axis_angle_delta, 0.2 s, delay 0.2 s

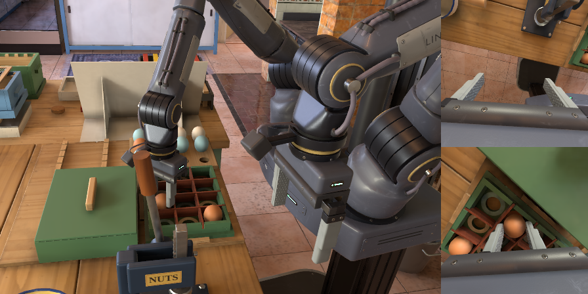R 445 -69 63, 0 0 -100, 60 -80 0, 40. L 327 302 269, 0 0 -100, 0 -100 0, 110. Base. Camera 593 659 631, -32 -81 -50, -94 33 6

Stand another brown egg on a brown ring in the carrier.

right position: 0.0 0.0 0.0; gripper: 5.8
left position: 0.0 0.0 0.0; rotation: 0.54 -0.84 0.01 0.1
base: 0.0 0.0 0.0
